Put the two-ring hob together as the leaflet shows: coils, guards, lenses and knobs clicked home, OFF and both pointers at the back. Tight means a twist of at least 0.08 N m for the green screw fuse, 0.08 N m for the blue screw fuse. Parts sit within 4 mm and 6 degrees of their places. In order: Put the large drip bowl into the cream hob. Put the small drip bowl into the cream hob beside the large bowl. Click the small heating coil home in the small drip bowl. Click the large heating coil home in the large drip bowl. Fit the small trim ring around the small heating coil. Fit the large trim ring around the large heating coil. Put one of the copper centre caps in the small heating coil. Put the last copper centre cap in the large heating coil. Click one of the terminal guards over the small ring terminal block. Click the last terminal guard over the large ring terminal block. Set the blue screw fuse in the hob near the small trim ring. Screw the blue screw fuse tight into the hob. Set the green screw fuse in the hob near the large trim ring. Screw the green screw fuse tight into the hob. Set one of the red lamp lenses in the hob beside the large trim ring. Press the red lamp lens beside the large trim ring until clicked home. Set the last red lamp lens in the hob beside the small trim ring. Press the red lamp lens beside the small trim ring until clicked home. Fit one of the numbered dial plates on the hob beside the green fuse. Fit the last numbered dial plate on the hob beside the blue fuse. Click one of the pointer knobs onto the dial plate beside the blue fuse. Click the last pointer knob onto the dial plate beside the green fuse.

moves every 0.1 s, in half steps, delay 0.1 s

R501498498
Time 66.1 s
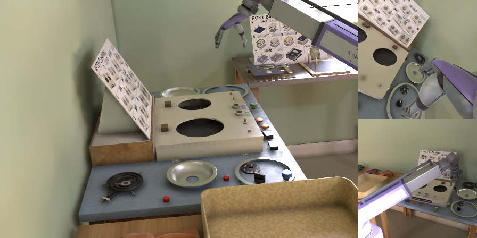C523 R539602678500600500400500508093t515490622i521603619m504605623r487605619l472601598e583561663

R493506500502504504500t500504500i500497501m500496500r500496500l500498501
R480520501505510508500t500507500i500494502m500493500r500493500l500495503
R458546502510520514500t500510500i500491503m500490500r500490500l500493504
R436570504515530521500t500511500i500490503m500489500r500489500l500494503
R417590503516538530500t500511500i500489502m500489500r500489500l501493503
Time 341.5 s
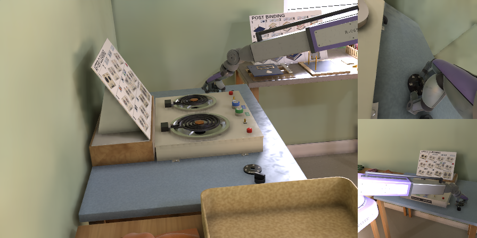C523 R520664693500600500419500559023t516518607i516579606m506534582r492530574l483531566e564607664

Rt500509498m500499496r500499496l501500497
Ri501490497m500499496r500499496l501500497
Rt501510498i502489497m500499496r500499496l501500497
Rt501511497i502488496m500499496r500499496l501500497
Rt501512497m500499496r500499496l501500497
hold
R500496500t500512497i502487496m501500497r500500496l500500498
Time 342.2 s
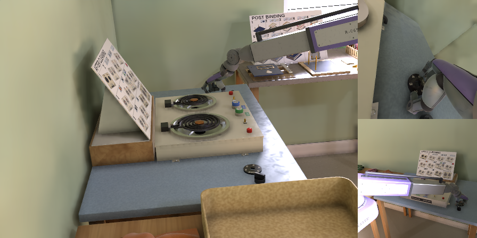C523 R520664693500600500419500559022t516518607i516579606m506532574r492528567l483530559e564607664

R500494500
R502482497500498500500
R503464488500496500500m500501498r499500497l501501499
R507444471500488500500
R509428449500480500500
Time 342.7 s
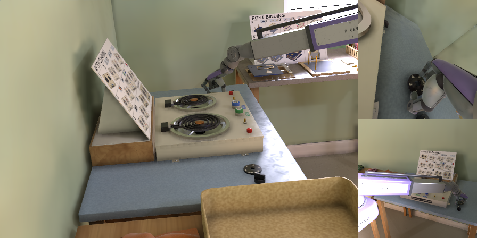C523 R520660691500600500418500557022t516518607i517579606m507532571r492528564l483531557e564604663

R512422429500470500500
R515428414500464500500
R517440404500458500500
R519456393499454502500
R519468386497452501500
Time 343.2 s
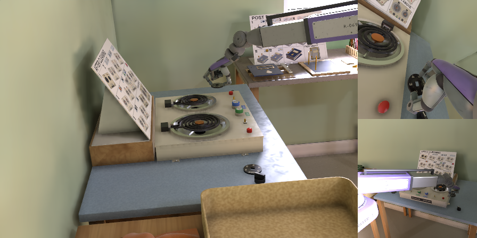C523 R524643672500600501405500531023t516518607i517579606m507533570r492528564l483531556e570589652

R520478382498450499500
R520482382498450499500
R521484380498448499500
R521486380497448501500
R520488382497450501500
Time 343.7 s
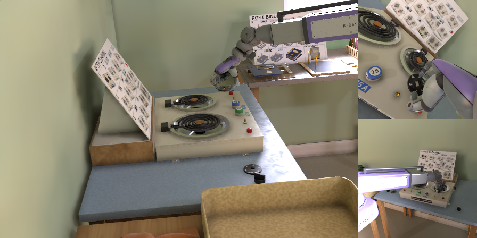C523 R529638645500600501400500493023t516518607i517579606m507533570r492528564l483531556e577583637

R521492380498448499500
R521496380498448499500
R521498380498448499500
R520500382498450499500
R518502380498450499500
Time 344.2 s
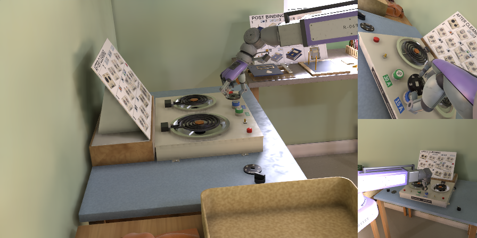C523 R534636615500600501413500451023t516518607i517579606m507533570r492528564l483531556e579582620

R520506382498448499500
R519514390497452501500
R517526408497460501500
R511532436498472499500
R507530464498484499500
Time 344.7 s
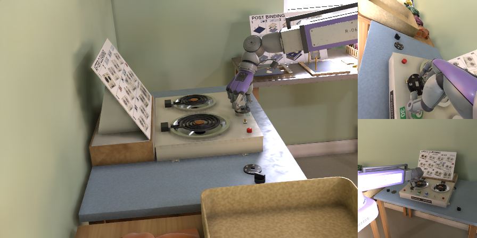C523 R539640586499600501442500419023t516518607i517579606m507533570r492528564l483531556e576584604

R504520486
R502508497
hold
hold
hold
R503506502498502496500
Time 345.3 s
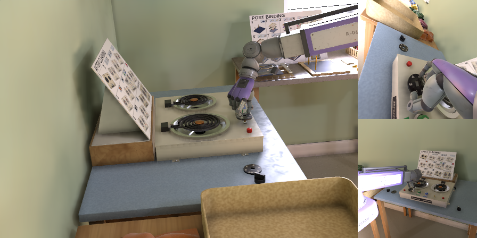C523 R540643583500600500445500416023t516518607i517579606m507533570r492528564l483531556e575587601

R506514502497504493500
R503518502
R502516501
R502512501500502500500
R502510501
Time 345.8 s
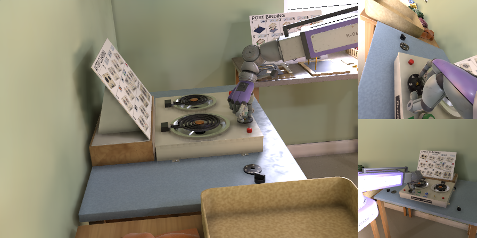C523 R540647583503600499444501417023t516518607i517579606m507533570r492528564l483531556e575590602

R500506500
R500504500
hold
R502500501
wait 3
R502500501
R502502501
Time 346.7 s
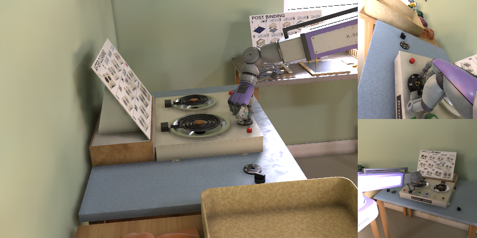C523 R540649583503600499443501418023t516518607i517579606m507533570r492528564l483531556e575592602

hold
R500502500t501509497i501490497
Rt500503499i500497499r500500499l501500500
R502498501t500499500i500500501r500500501l501500500
R502496501i500501502r499500500l500500501
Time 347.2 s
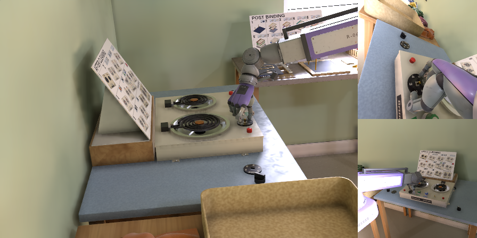C523 R540649583503600499443501418023t516518607i517579606m507533570r492528564l483531556e575592602

Rt500499501r499500500l500500501
R500496500t499498501i499502503r500500499l500501500
Rt499496501i499503504l501500500
R502496501t499497501i499504505
R502494501
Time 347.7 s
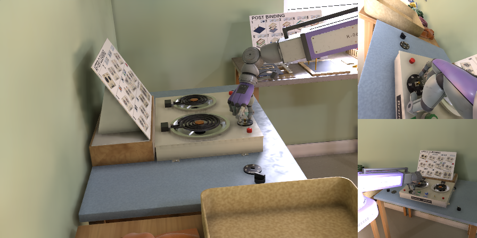C523 R540649583503600499443501418025t516516608i516580608m507533570r492528564l482531556e575592602

R502494501i500502502
R500494500
R500488500t500499501i500499498m500500504r500500503l500500502
R502482501i500498497m499501510r500499505l500500508
R502478501t500499500m499502511r499501509l500500506
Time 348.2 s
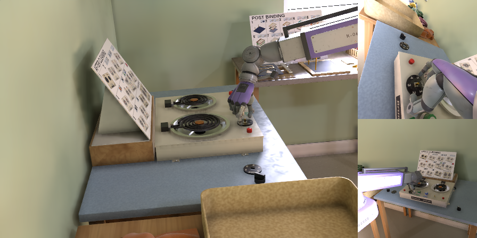C523 R540647583503600499443501418029t515514609i515584612m507533571r492528564l483531557e575590601

R502478501m499502510r499501506l500501509
R503486499m500502507r500501504l500501504
Rm500502505r500501503
R500498500r500501503l500501502
Rl500501502
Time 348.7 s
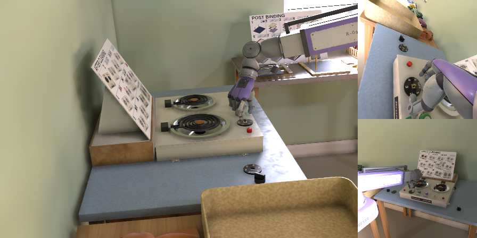C523 R540644583503600499443501418030t515513609i515582610m506535584r492529573l482531565e575587601

Rr500502503l500501505
R501498491t500499501i500501501m500500501
R499496473500504500500
R498496441500508500500
R494494406501514503500
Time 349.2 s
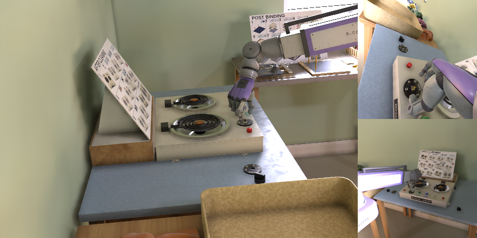C523 R540643581503600499442501418032t515513609i515583610m506536587r492532578l482532570e575587599

R492498380501518503500
R492504366501520503500
R490516360501522503500
R490524360501522503500
R490532372498520503500
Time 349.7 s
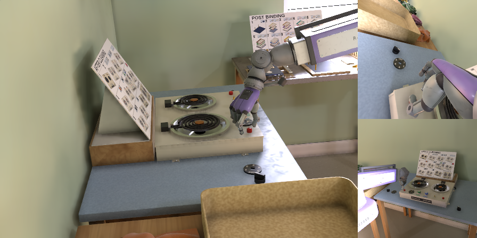C523 R538644555502600500432501427032t515512610i515583611m506536587r492532578l482532570e578587574

R492536390498516503500
R497536424499512502500
R498528458499506502500
R500518486
R499508497
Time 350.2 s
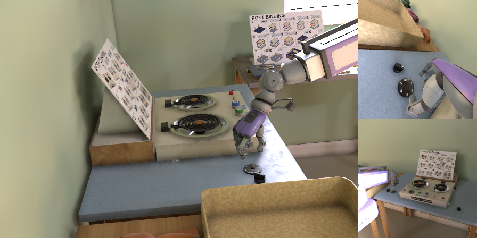C523 R537653528500600500422501437032t515512610i515583611m506536587r492532578l482532570e579594553

hold
hold
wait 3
R502498504
hold
R501498503
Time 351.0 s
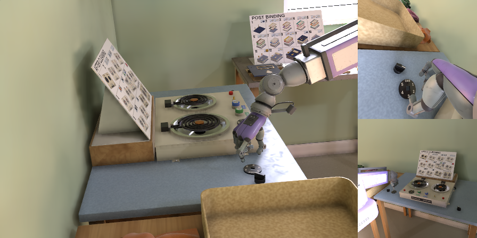C523 R536654527500600500422500437032t515512610i515583611m506536587r492532578l482532570e579596552

hold
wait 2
R504512500500502500500
R506528499
R506540499500502500500
R506544499500502500500
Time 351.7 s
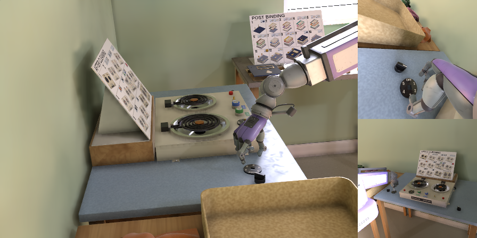C523 R537657527500600500422500438032t515512610i515583611m506536587r492532578l482532570e579598552

R506536499
R504524500
hold
hold
Rt500502498i500498497
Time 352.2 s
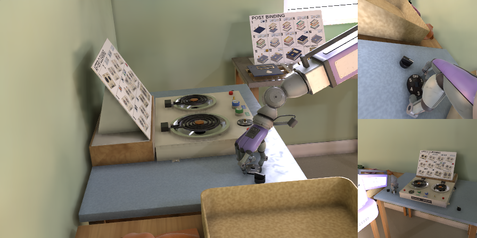C523 R538664527500600500421500439032t515512609i515583610m506536587r492532578l482532570e580604552

Rt501506497i501495495
Rt501506497i501495495
Rt501505498i501495497
Rt500499500i500496499
Rt500502500i500499500
Rt500507499i500494499m500499497r500499497l501499498
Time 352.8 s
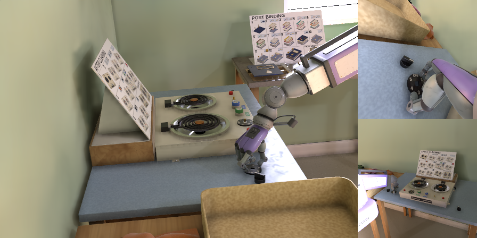C523 R538664527500600500421500439025t516517607i516578606m506536587r492532578l482532570e580604552

Rt501512497i502491497m500498496r500499496l501499496
Rt501513497i502489496m500498496l502499496
Ri502488496m500498496r500499496l502499496
Rm500498496r500499496l502500496
Rm500498496r500499496l501499496
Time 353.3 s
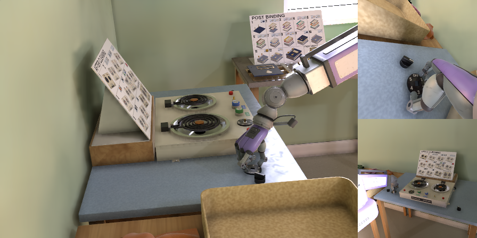C523 R538664527500600500421500439023t516518607i517579606m506534582r492530574l483531565e580604552

Rm501499496r500499496l501499496
Rm501499496r500499496l500499496
Rm501499496r500499496
Rm500499496r500499496
Rm500499496r500499496l500501498
hold
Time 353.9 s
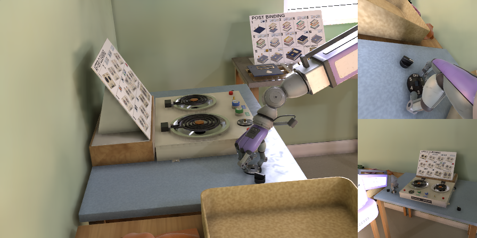C523 R538664527500600500421500439022t516518607i516579606m507531574r492528567l483530559e580604552

hold
R500494500m500501498r500500497
R501482506500502500500
R500466514500504500500
R502448534500510500500t500512496m500501498r499501498l501500500
R501434558500516500500
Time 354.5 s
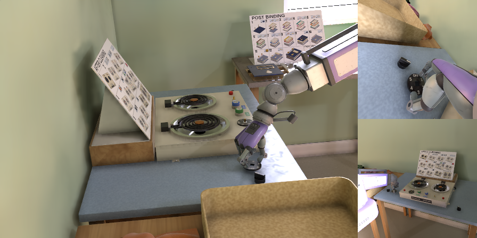C523 R537660529500600500420500440022t516518607i516578606m507532571r492528564l483531557e580601552

R496430580500524500500
R480434594500528500500
R470442602502532501500
R469450611502534501500
R476460618502534501500
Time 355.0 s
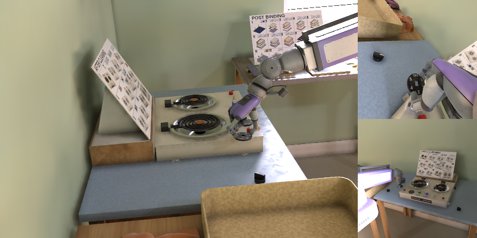C523 R533644550500600500409500460022t516518607i516579606m507533570r492529564l483531556e581588564

R482470624502536501500
R489480627502538501500
R497486627500538500500
R503488628500538500500
R510490628503536499500
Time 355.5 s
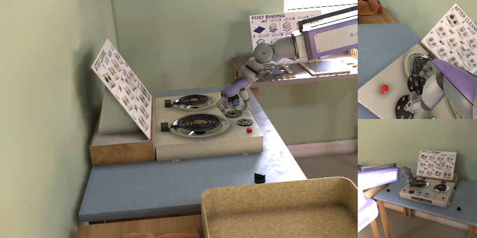C523 R529638581500600499400500490022t516518607i516579606m507533570r492529564l483531556e581583582

R517492625503536499500
R522496621503538499500
R525500619502538501500
R531504613502538501500
R530506612503538499500
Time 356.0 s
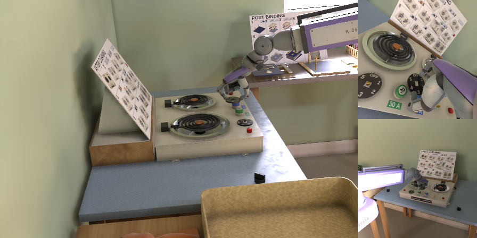C523 R534637611500600499402500522022t516518607i516579606m507533570r492529564l483531556e585582600

R521508614503538499500
R511514607503534499500
R506520594503530499500
R504524567503520499500
R501524539501512498500
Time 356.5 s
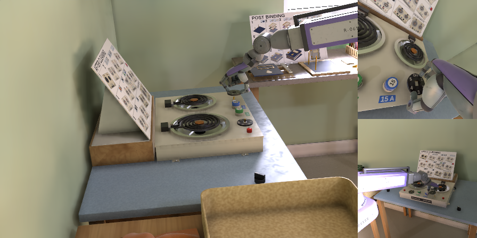C523 R538640637500600500413500549022t516518607i516579606m507533570r492529564l483531556e586584614

R499518516
R500506504502502501500
hold
hold
hold
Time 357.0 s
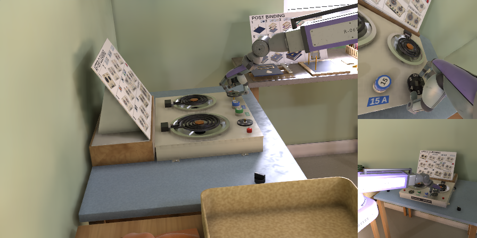C523 R538643640500600500415500552022t516518607i516579606m507533570r492529564l483531556e585587617

hold
hold
R501500498
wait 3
R502508501
R502514501498498499500
R502518501t499512496i502487495
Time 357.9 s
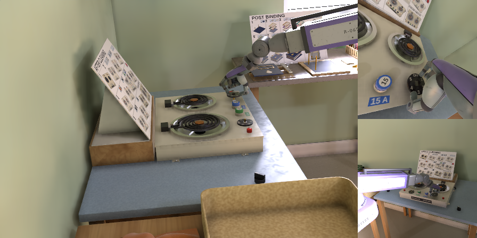C523 R538644640500600500414499552022t516518607i516579606m507533570r492529564l483531556e585588617

R502516501
R502514501
R502510501
R500506500
R500504500
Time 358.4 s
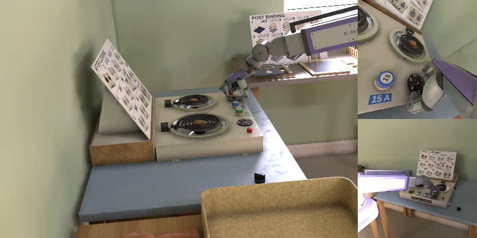C523 R538648640500600500414500551022t516518607i516579606m507533570r492529564l483531556e585591618

hold
hold
hold
R503502499
hold
R502502501
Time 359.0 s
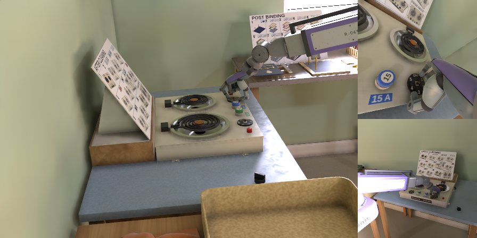C523 R538649640500600500414500551022t515519607i516579606m507533570r492529564l483531556e585592618

R500502500t500509497i501490497r500500499
Rt500503499i500497499l500500501
R500498500t500499500i500500501r499500500l499500500
R502496501i500501502r499500500l501500500
Rt500499501r500501500l501500500
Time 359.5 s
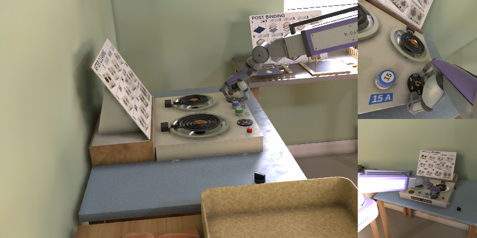C523 R538649640500600500414500551023t515518607i516579606m507533570r492529564l482531556e585592618

R502496501t499496502i499503504m500500502r500500501l501500502
R500496500t499496502i499503504r500500501
R500496500i499503504
R501496498i500502503
R503494499
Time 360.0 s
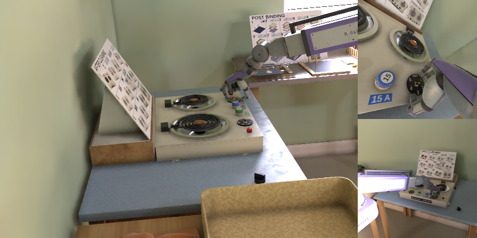C523 R538648640500600500414500551029t515514609i515583611m507533572r492529566l483531558e585591618

R502494501
R502488501
R500484500t500499500i500499498m500501506r500500503l500500504
R500478500i500498497m499502510l500499506
R500476500t501499500m499502511r500502509l500501508
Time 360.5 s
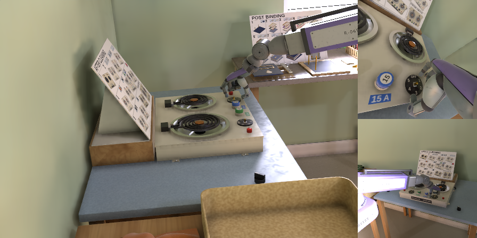C523 R538646640500600500414500551029t514513609i516583612m507533574r492529568l482530559e585590618

Rm499503508l500501505
Rm500502506r499502506
Rr499501504l500501505
R502498501l500501505
hold
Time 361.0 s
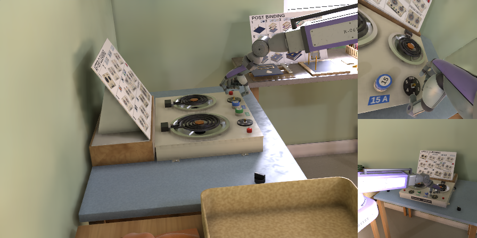C523 R538644640500600500414500551031t515513609i516582610m506536586r491531577l482531567e585587618

hold
Rm500500501
Rt500498502i499503503
Rt501493508i499510508
Rt501485511i500517509
Rt499481510i501517506
Rt500485506i501510503
Rt501491502i500506499
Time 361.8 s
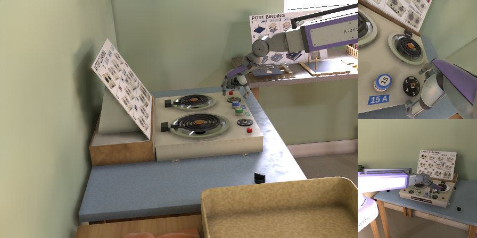C523 R538643640500600500414500551052t516500620i515598619m506536587r491531578l482532570e585587618

Rt502496501
Rt499498500
R501498503t498503500i500499501
R500492514500490500500t498507500i500495502
R503486533500478500500t499510500i500492503
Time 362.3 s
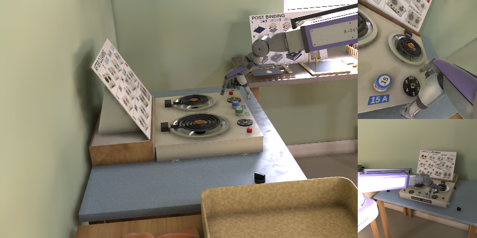C523 R538643640500600500414500551064t516490622i515604618m506536587r491531578l482532570e585587618

R504482567500454500500t500511500i500490503
R505484599500432500500t500511500i500490503
R506492623499414502500t500511500i500490502
R507500636499406502500t500510500i500489502
R507508640501402503500t500508500i500489501
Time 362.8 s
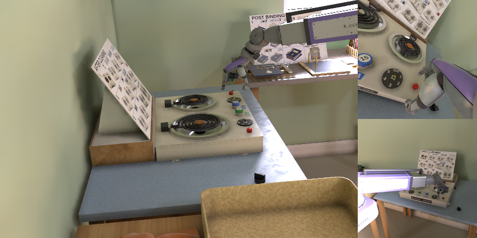C523 R538641658501600500400501510041t515506622i515590622m506536587r491531578l482532570e585585644

R506516637502404501500t500506500i500494501
R507524619502416501500t500504500i500497500
R506528594500432500500t500504500i500498500
R505528558500456500500t500501500
R501522527501478498500i500497500
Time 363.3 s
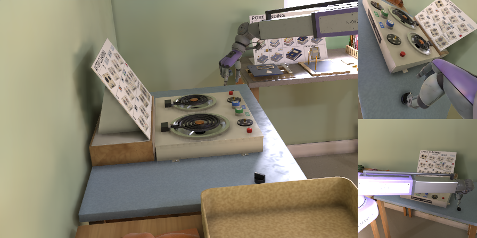C523 R539645689499600500421499439027t515516622i515580623m506536587r491531578l482532570e575590690

R503512507t500501500
Rt500501499i500499500m500500499r500500499
Rt500508498i500493499m500499497r500499497l501500499
Rt500501500i499500500m500501500r500500499l500501501
hold
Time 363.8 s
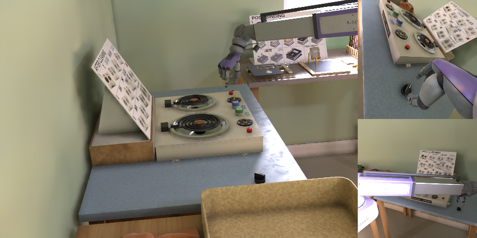C523 R540648693500600500427500431023t515518622i516576623m506536586r491531578l482532570e573593696

Rm500501502
R500500500i500501500l500500501
R500510500
R501520498500502500500
R501530498
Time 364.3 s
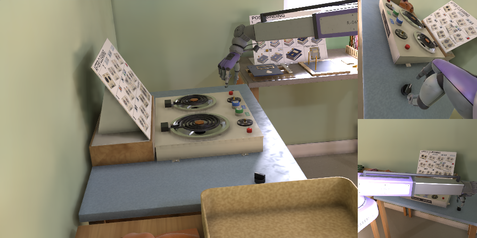C523 R540649693500600500427500431023t515518622i515577623m507537587r491531578l482532570e573594696

R500532500
R500530500
R501526498
R501518498
R501512498
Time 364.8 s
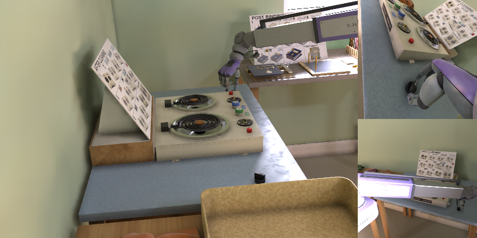C523 R539657693500600500427500432023t515518622i515577623m507537587r491531578l482532570e573601696

hold
hold
Rt500502500i500495500
Rt500506500i500492500
Ri500491500
